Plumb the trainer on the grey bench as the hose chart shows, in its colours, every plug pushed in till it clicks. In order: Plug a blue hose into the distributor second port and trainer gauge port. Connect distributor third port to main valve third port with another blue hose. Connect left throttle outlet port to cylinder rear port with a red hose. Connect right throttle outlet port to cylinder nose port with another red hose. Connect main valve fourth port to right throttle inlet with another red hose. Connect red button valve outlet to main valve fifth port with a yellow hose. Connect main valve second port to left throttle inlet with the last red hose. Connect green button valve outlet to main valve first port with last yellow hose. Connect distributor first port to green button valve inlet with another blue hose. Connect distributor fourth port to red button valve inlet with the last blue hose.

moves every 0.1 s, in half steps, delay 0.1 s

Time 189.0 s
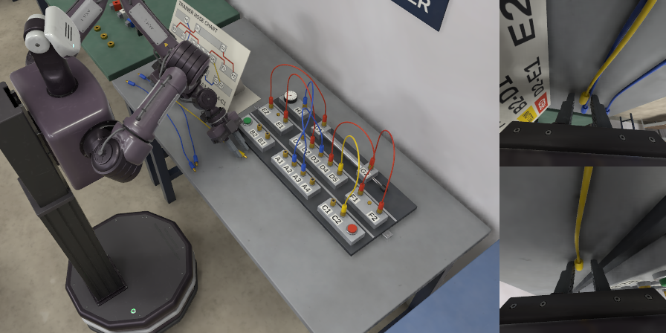C554 R476834503553574459561500579026e445722489 L393833589450578538440500420026e383721575

hold
L499500498
hold
hold
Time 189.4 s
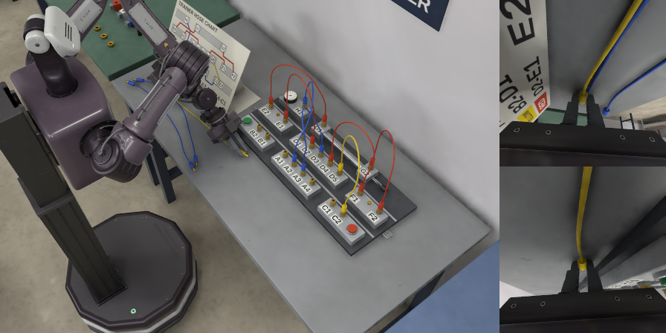C554 R476834503553574459561500579012e445722489 L393833589450578538440500420012e383721575

hold
hold
hold
hold
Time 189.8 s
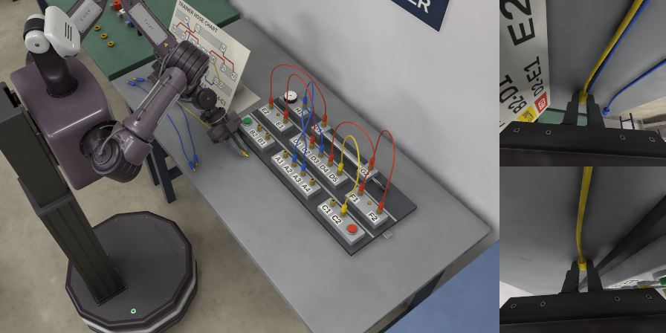C554 R476834503553574459561500579012e445722489 L393833589450578538440500420012e383721575

hold
hold
hold
hold
hold
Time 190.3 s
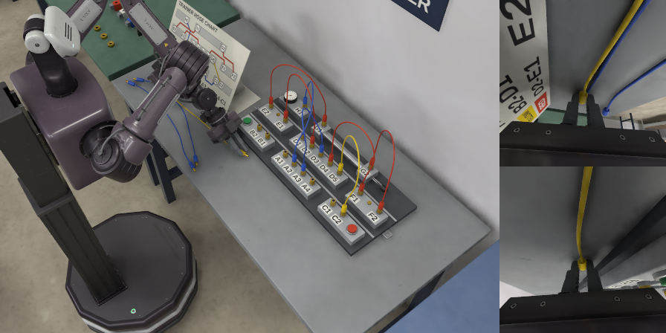C554 R476834503553574459561500579012e445722489 L393833589450578538440500420012e383721575

hold
hold
hold
hold
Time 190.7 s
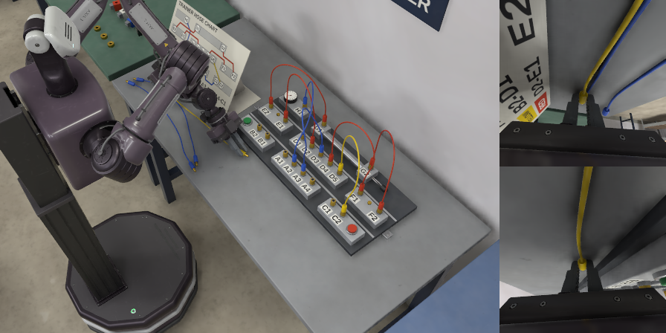C554 R476834503553574459561500579012e445722489 L393833589450578538440500420012e383721575

hold
hold
hold
hold
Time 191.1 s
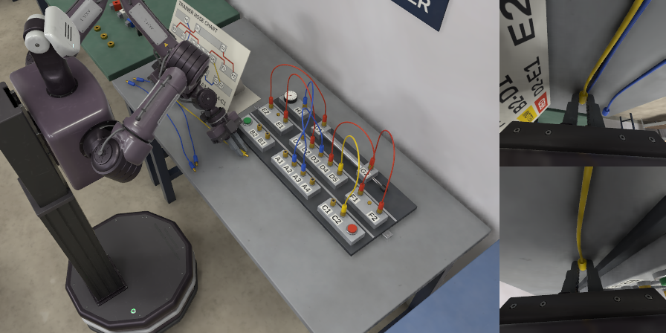C554 R476834503553574459561500579012e445722489 L393833589450578538440500420012e383721575

hold
R501486497504504501500e496488495 L506480492499500496500
R506472498508508499500e501478483 L510462486495498491500
R510468497516514497500 L513458483493496485500
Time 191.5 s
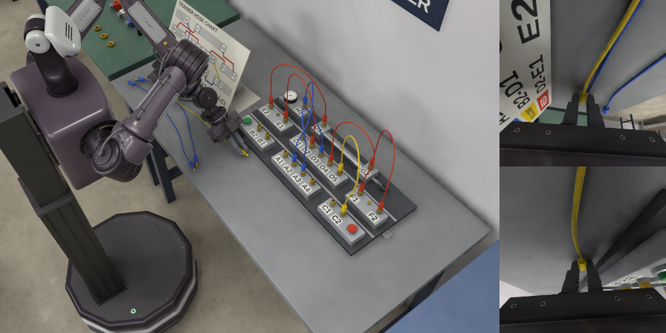C554 R477832503552575459562499578012e445721488 L394831588452579537440500420012e382720575

R511474494522520495500 L513464481492496482500
R515480495526522496500 L517466480491496480500
R517482494526524496500 L520468479489496480500
R519480494526524496500 L522470476489494480500
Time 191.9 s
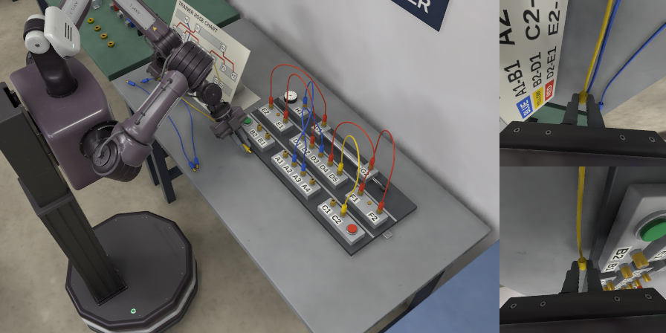C554 R479826503549580465573484567011e449716480 L397823584462587530442503418012e372713578

R522480495528524495500 L521470474491494480500
R522484495528524495500 L522468472491496480500
R522484495525524494500 L524470471489496480500
R522484495525524494500 L528472470489494478500
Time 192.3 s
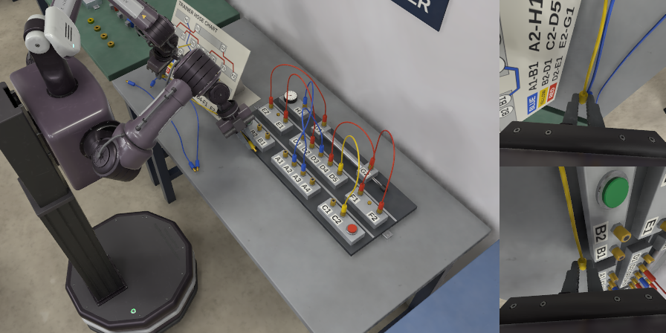C554 R484823502546584473583470547011e454712469 L402816578475594523446506416012e362709582

R522484495528524495500 L529472467489494478500e466492507
R522484497528524495500e529510446 L529472467489496478500
R522486495526524496500e528514449 L531472465491496478500
R522488497526524496500 L534474464491494480500
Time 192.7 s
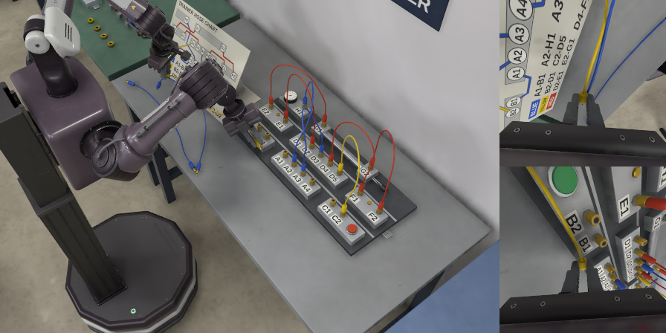C554 R489819502545587482588459524011e459712458 L409810572491599514450507413012e353708584

R523486499527524493500 L536476461489494480500
R523486501527524493500e519514456 L538478460489496478500
R523484501528524495500e524524452 L540480460491496478500
R523486501526524496500e519522456 L543482459491496478500
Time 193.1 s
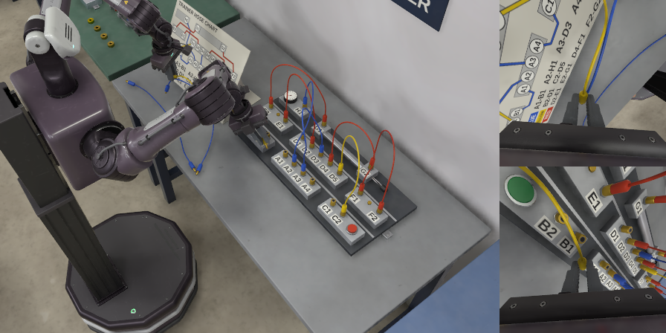C554 R495817502546588491588453498011e462714448 L417805563506600506455508411012e349708586

R521486501526524496500e517524461 L545486458489496480500
R521486506528524495500e517528463 L546490460489496480500
R521484508527524493500e514522470 L550492459491496478500
R520486510525524494500 L552496458489494478500
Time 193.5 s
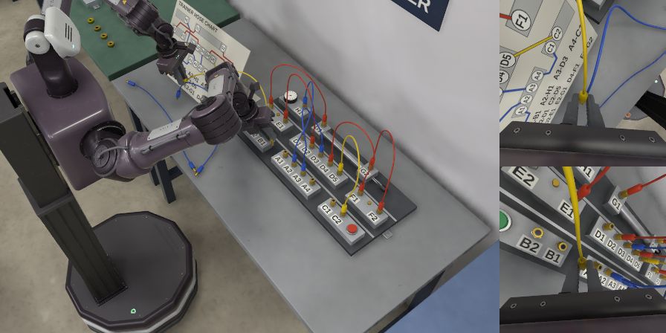C554 R500814503549587501584453472011e466719438 L428803555521598499459508409012e349710587

R519486513526524496500 L552496460489494478500
R519486515528524495500 L555500463489496478500
R519488515528524495500 L557502462491496478500e528514501
R519490515527524493500e508520491 L560502464491496478500e531514498
